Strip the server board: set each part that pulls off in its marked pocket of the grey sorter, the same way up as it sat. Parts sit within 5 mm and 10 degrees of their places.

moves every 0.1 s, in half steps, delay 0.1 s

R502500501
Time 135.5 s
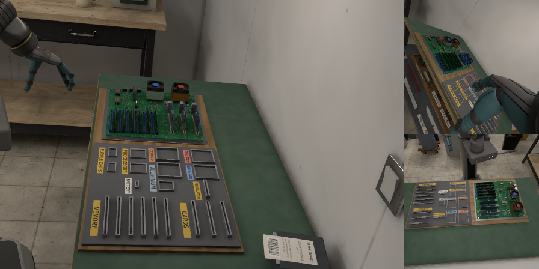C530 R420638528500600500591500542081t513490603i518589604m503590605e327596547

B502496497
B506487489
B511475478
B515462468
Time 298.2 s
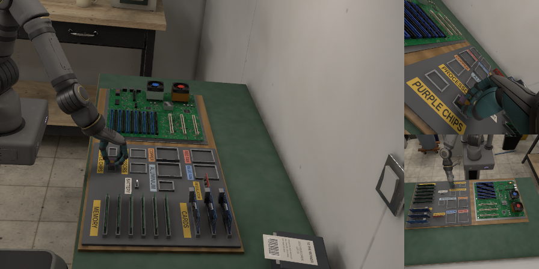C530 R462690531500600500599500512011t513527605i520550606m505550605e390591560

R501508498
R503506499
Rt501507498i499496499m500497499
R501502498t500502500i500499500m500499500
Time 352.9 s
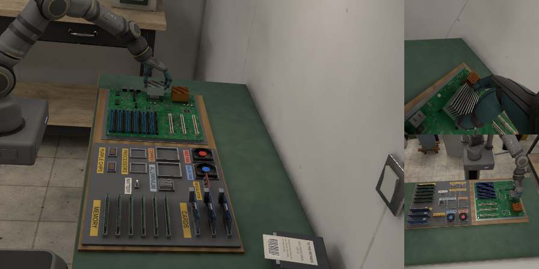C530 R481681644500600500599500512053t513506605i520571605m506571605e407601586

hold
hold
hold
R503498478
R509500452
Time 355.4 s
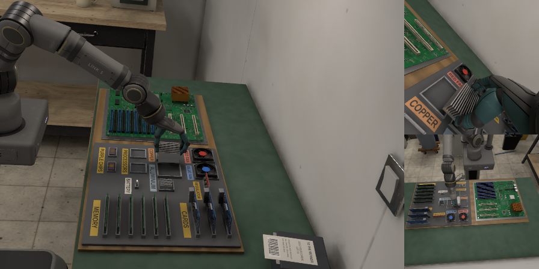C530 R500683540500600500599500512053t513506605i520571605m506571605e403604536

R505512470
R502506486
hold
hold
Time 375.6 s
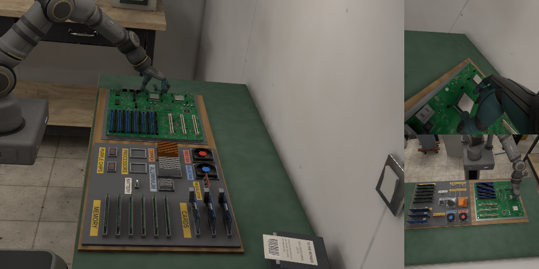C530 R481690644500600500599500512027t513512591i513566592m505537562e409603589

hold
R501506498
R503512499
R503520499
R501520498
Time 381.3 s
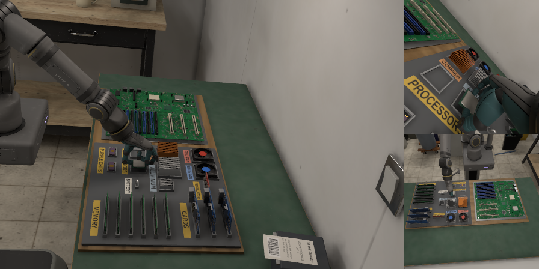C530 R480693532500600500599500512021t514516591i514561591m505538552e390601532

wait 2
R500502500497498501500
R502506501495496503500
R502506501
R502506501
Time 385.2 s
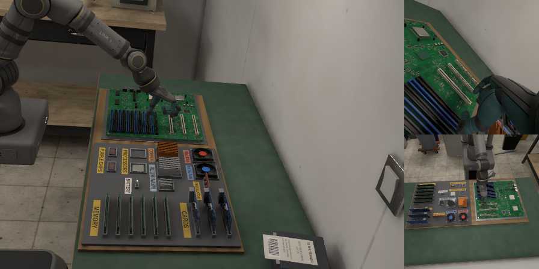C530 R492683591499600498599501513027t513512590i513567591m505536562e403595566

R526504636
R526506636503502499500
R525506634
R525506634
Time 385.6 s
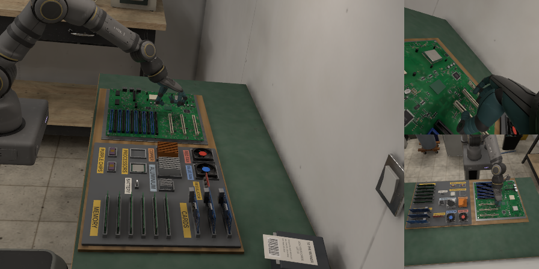C530 R497684614499600499599501513027t513512590i513567591m505536562e410601576

R525506634
R523510625
R521516607
R515524578
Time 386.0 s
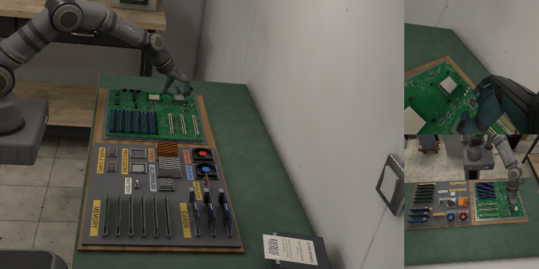C530 R501685636499600499599501512027t513512590i513567591m505536562e417610587

R508530547
R504526520
R502516507
hold
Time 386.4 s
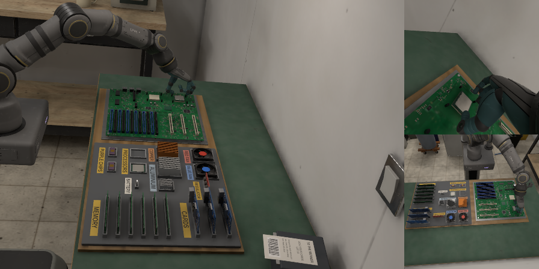C530 R503689646499600499599501512027t513512590i513567591m505536562e420617594

hold
hold
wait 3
R501498496
hold
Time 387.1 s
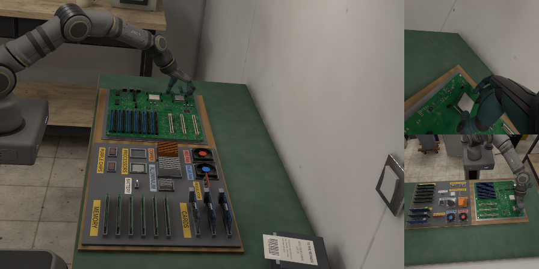C530 R504690647500600500599500512027t513512590i513567591m505536562e420618594

hold
hold
R499506497
R499512497
R498520499
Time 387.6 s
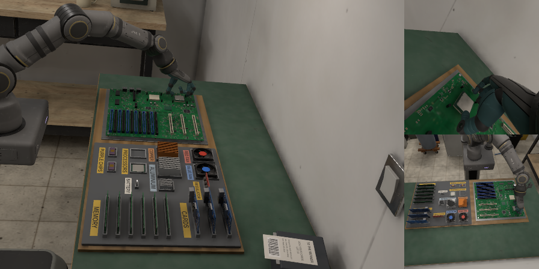C530 R504691646500600500599500512027t513512590i513567591m505536562e420618594

R500520500
R501516498
hold
hold
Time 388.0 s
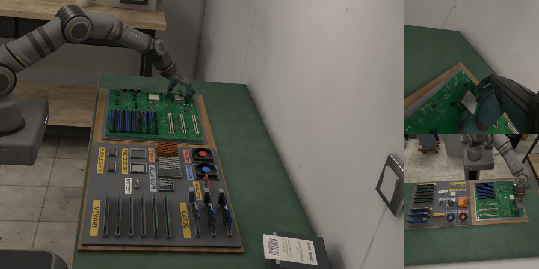C530 R503694646500600500599500512027t513512590i513567591m505536562e421619595

Rt500502500i500497500
Rt501504500i501495500
hold
Rt501503500i501495500
Rt500499500i500499500
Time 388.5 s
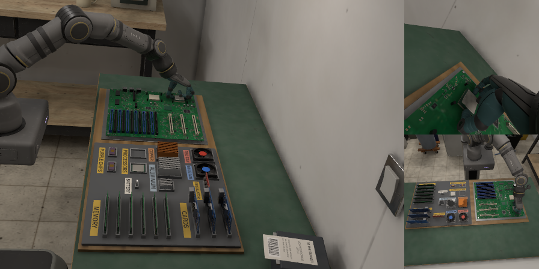C530 R504694646500600500599500512023t514515590i514563592m505536562e421619595

Rt499501500i500496499m500500499
Rt500505499i501493498m500500497
Rt500507499i501491497
Rm500500497
R498494499t501509498i502490497m500500497
R498490499
R498484499m500500497
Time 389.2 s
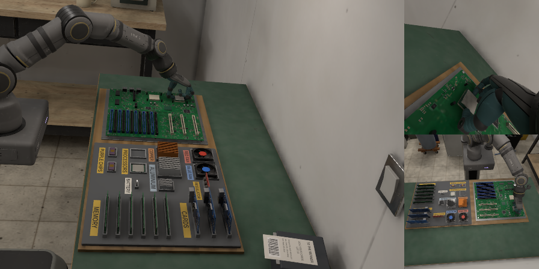C530 R504694646500600500599500512020t513516591i514561591m505536558e421619595

R501480498
R501476498m500500497
R501478496
R501474498
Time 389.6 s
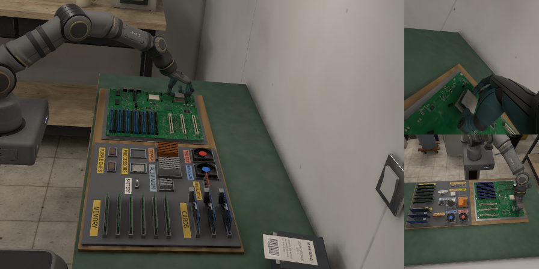C530 R503691646500600500599500512020t514517590i515561592m505536555e420618594

R501474498m500501499
R501478498
hold
hold
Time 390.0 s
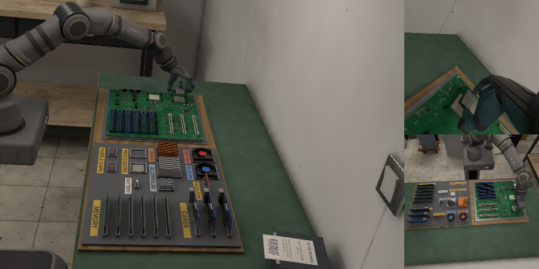C530 R504688646500600500599500512021t514517591i515561592m505537553e420617593

hold
hold
R494496479t501507498i501491497m500501499
R488492458i500492497
R481488427t501506498
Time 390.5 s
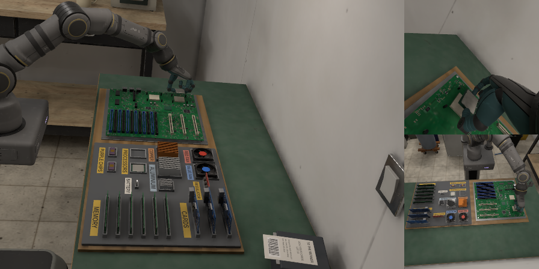C530 R503687645500600500599500512021t514516591i515561592m505538553e419616593

R476488404t500506499i500493498
R472490384t500505499
R469492373
R466492368
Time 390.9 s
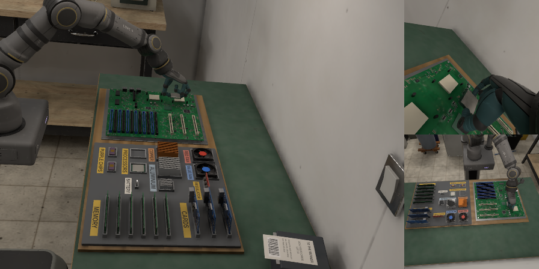C530 R499686630500600500599500512021t514516591i514561592m505538552e415607586

R465492365
R465490365
R465490365
R467492366
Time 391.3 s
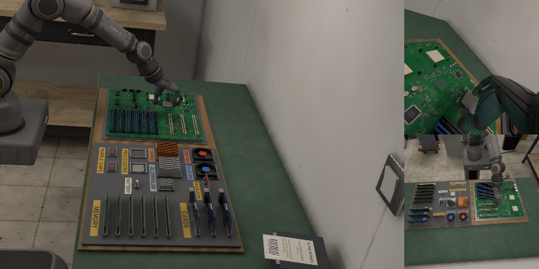C530 R493684608500600500599500512021t514516591i514561592m505538552e407598576

R467492366
R467492366
R465492365
R465492365e455486436
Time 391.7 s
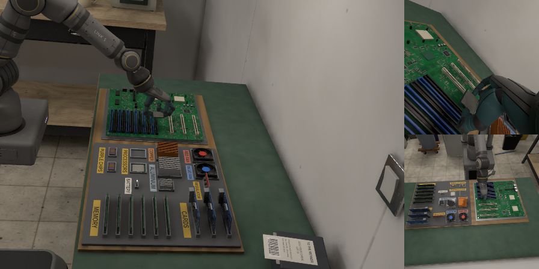C530 R487683586500600500599500512021t514516591i514561592m505538552e399594566

R467494366
R469506366
R470522371
R474540391
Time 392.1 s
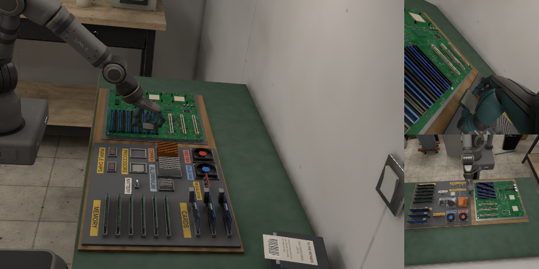C530 R481683565500600500599500512021t514516591i514561592m505538552e392592556

R479550414t499505499
R486550445
R493542470
R497526489
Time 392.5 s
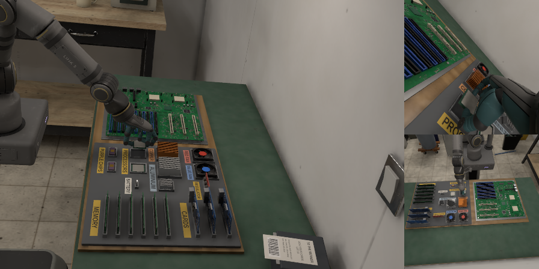C530 R478691552500600500599500512021t514516591i514561592m505538552e391594546

hold
hold
hold
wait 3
R502500501
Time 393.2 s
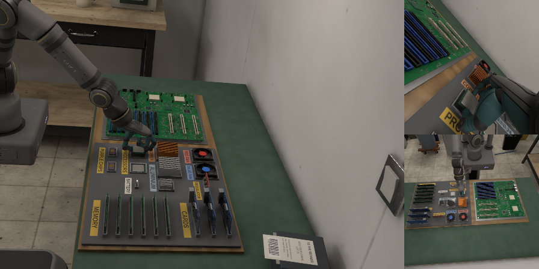C530 R478693551500600500599500512021t513516591i514561592m505538552e392595544

hold
hold
hold
R500504500503498497500
R500506500504498495500
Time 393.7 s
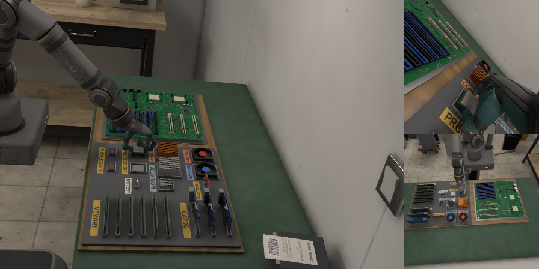C530 R478693551500600500599500512021t513516591i514561592m505538552e393595544

R499508497
R500506500
R500506500
Rt501504499i501495499
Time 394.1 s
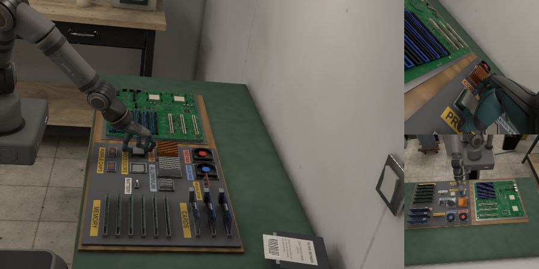C530 R478694551502600501599498513021t513516591i514561592m505538552e392596542

R500504500t500501500i500498500
Rt500499500i500501500
hold
Rt499498500i500502500
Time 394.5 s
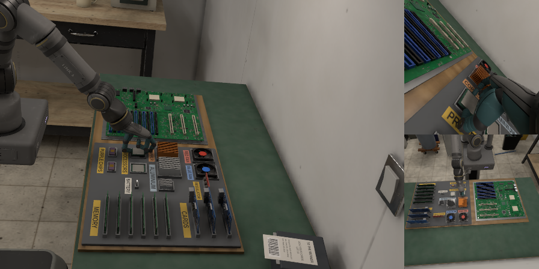C530 R478695551502600501599498513023t514515591i513562592m505538552e393596542

Rt499497500i499502500
hold
Rt500497500i500502500
Ri500502500
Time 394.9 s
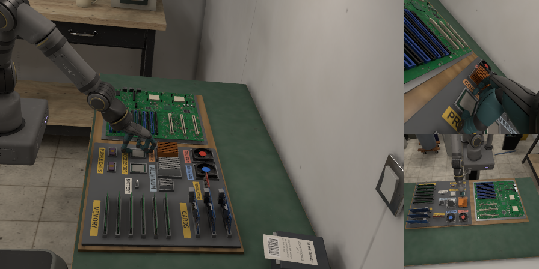C530 R478695551502600501599498513026t513513591i513564592m505538552e393596542

hold
hold
hold
R500482500i500499500
R500460500
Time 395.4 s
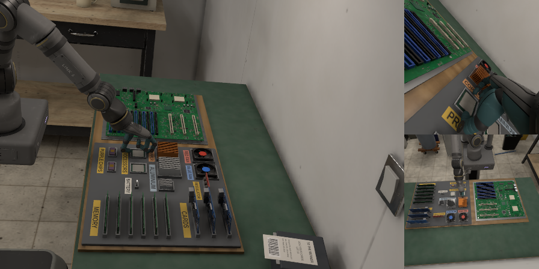C530 R478695551502600501599498513028t513512591i513566592m505538552e393596542

R501430498t500501500i500500499m500499502
R499408497t500502500m500498506
R490392497m500498506
R478386495m500499506
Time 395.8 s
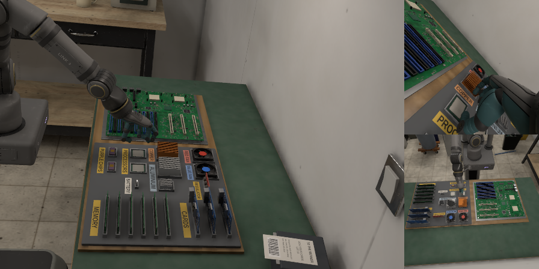C530 R477683551502600501599498513026t513512591i513565591m505537556e387594544

R468396496m500500505
R464412495
R470436497502498501500
R478454497
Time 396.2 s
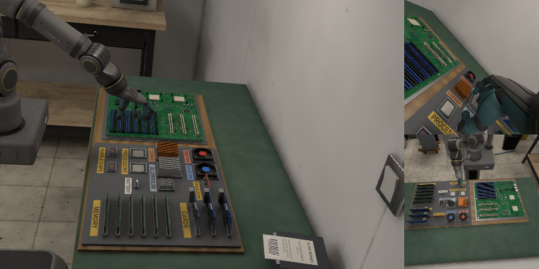C530 R472667550502600501599498513025t513513591i513566591m505536562e376590551

R488474498
R494486498
R498496499
hold
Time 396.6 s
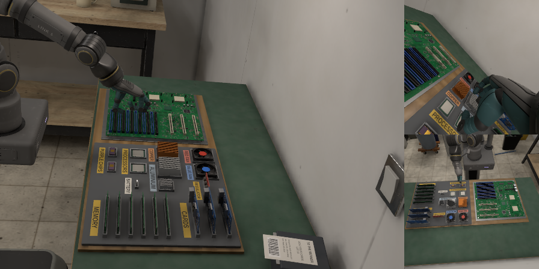C530 R470662550502600502599497514025t513513591i513566591m505536562e370590551

hold
hold
hold
hold
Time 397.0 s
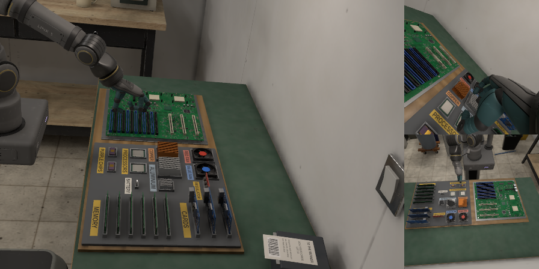C530 R470662550502600502599497514025t513513591i513566591m505536562e370590551

hold
hold
hold
hold
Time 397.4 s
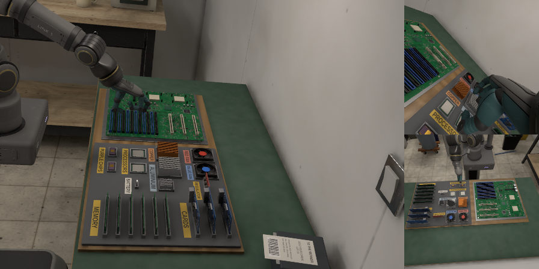C530 R470662550502600502599497514025t513513591i513566591m505536562e370590551

done
